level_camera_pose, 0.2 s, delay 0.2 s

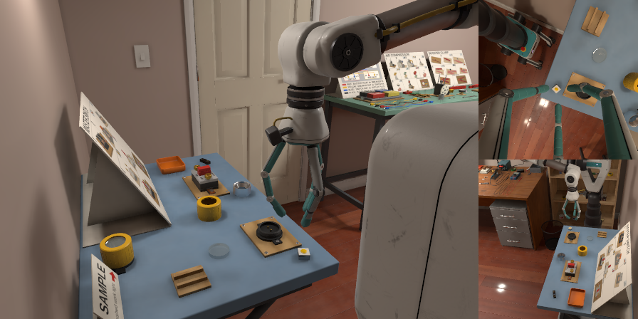R 107 317 520, 0 100 0, -28 0 96, 44, tips 0 -29 200, 25 14 200, -25 14 200. Base. Camera 427, 0 37 93, 100 1 0
R527579380500600500472500596044t500500500i500500500m500500500 B500500500

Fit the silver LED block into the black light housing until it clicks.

R531592381500600499503501600038t500503500i498499500m502499500
